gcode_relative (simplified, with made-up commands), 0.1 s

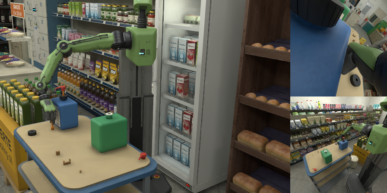R 257 -609 62, 0 0 -100, 94 33 0, 6, tips 15 31 124, 16 62 125, 6 43 75, -10 40 66. Base. Camera 2187 -602 801, -92 27 -29, 28 96 2

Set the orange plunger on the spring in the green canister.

G91 G1 X0.0 Y0.0 Z0.0 A0.0 B0.0 C0.0 S2.1
M100 (thumb) 0.0 1.2 0.0
M100 (index) 0.0 -1.3 0.0
